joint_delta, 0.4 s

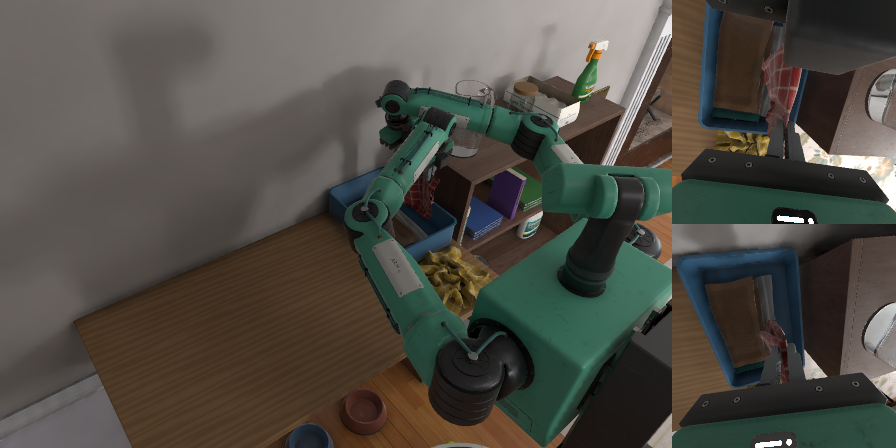R joints 96 28 -89 65 84 -106 -145, 733 -264 251, -5 -23 -97, 1 -97 23, 11. L joints 89 -16 -75 57 75 -86 72, 625 -264 250, 17 -23 -96, -1 -97 23, 4. Torso joints 659. Base. Camera -166 750 1158, 57 -49 -66, -63 -78 4

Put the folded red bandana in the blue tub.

R492518488504476503484497 L483474502471483539498501 B500500500
